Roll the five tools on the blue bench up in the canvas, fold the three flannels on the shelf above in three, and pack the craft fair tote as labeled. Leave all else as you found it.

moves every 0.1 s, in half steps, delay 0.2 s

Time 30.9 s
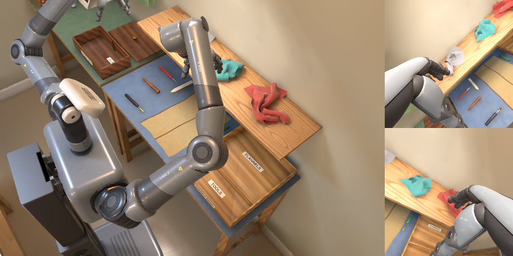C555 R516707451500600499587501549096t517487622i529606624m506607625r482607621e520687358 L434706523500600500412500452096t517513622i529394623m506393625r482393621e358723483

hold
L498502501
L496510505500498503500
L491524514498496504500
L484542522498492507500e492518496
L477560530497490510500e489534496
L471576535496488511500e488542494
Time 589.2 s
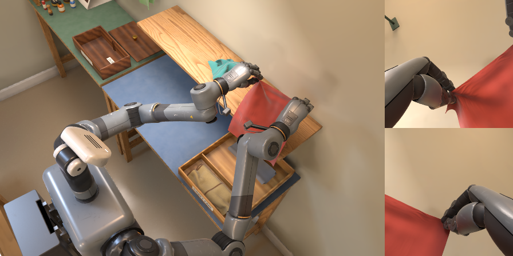C555 R600712420557554561540416537000t515545623i524551625m506551627r487547621e541767320 L570717458573554542458584466000t516461625i524445626m506448627r487452621e456768447

R529514528498500501500 L529514528
R529514528498500501500 L529516528498500501500
R531514527498500501500 L529514525500500503500
R528512524498500501500 L528512524500500503500
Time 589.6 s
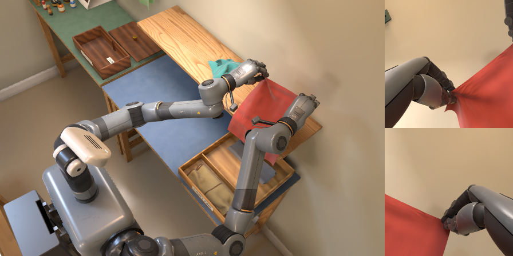C555 R606714426557556561541417538000t515545623i524551625m506551627r487547621e541765323 L576720463573555541456583466000t516461625i524445626m506448627r487452621e457766447

R524512522498500501500 L524512522498500501500
R519510518498500501500 L519510518498500501500
R512506513 L511504512
R506502505 L506502505
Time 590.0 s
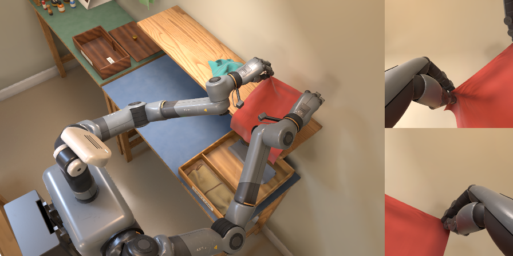C555 R612717431556557560542418539000t515545623i524551625m506551627r487547621e541762328 L582723468572557540455582465000t516461625i524445626m506447627r487452621e460764445

hold
hold
hold
hold
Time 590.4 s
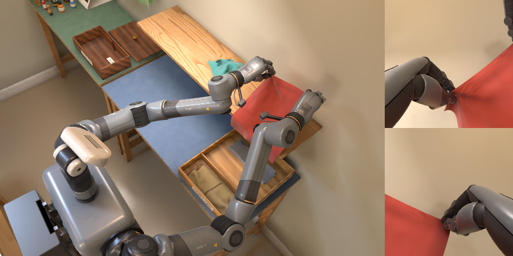C555 R614718432556557560542418539000t515545623i524551625m506551627r487547621e540761330 L583724469572557540455582465000t516461625i524445626m506447627r487452621e461764445

hold
hold
hold
hold
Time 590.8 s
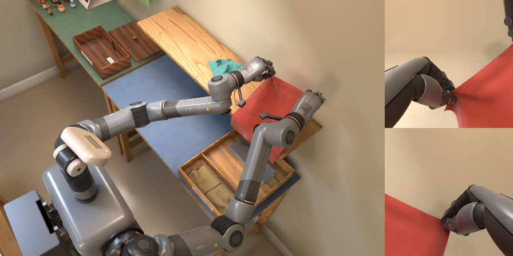C555 R614718432556557560542418539000t515545623i524551625m506551627r487547621e540761330 L583724469572557540455582465000t516461625i524445626m506447627r487452621e461764445

hold
hold
hold
hold
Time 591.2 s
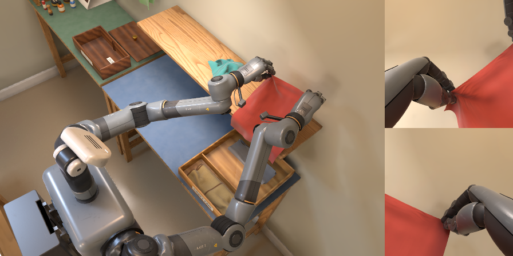C555 R614718432556557560542418539000t515545623i524551625m506551627r487547621e540761330 L583724469572557540455582465000t516461625i524445626m506447627r487452621e461764445

hold
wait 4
R501500502 L502498503
R505500504500500503500 L506496505
R509500508 L510494507498500501500
